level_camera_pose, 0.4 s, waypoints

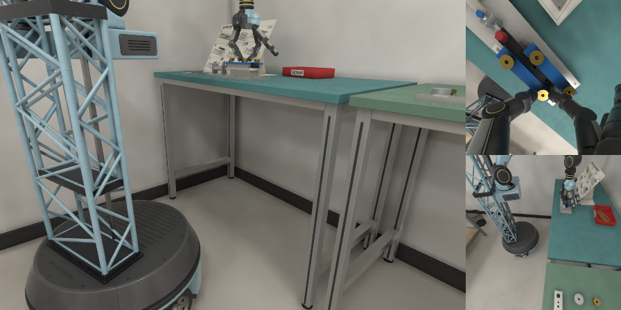R 54 4 1227, 0 100 1, 99 0 -11, 19, tips 0 -23 176, 30 126 155, 0 19 178, -30 125 157. Base. Camera 951, 0 35 94, 100 -1 0
R514501557500600501599500489019t500500500i500500500m500500500r500500500 B500500500

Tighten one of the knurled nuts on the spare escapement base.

R513501556500600501560500420005t500506500m500494499r500501499
